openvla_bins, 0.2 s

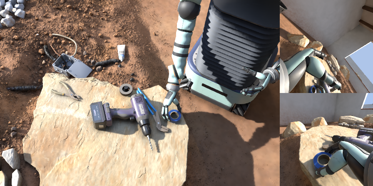R 160 104 1272, 36 87 34, -80 48 -36, 56, tips 12 5 105, 18 73 105, 3 74 105. L 404 -52 1055, -98 -21 -7, 16 -89 43, 81, tips 13 10 103, 18 -89 104, 3 -89 105. Camera 1146, 0 -54 -84

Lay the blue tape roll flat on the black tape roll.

117 110 120 128 130 131 130 129 129 127 128 127 127 128 128 128 128 128 128 128 128 128 255 128 128 128 128 128 128 128 128 128
